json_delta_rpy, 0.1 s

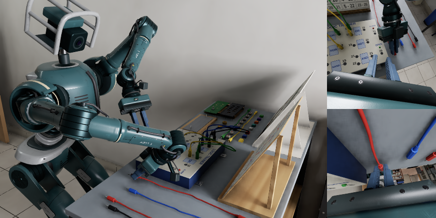R 396 -184 22, -68 8 -73, -12 -99 -1, 11. L 381 -78 145, 48 -44 -76, -69 -73 -1, 22. Base. Camera 742 -1000 600, -27 89 -36, 96 29 0

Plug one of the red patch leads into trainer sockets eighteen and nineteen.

{"right": {"position": {"x": 0.3, "y": -0.1, "z": 14.8}, "rotation": {"roll": -0.2, "pitch": -3.1, "yaw": 0.1}, "grip": 0.00}}
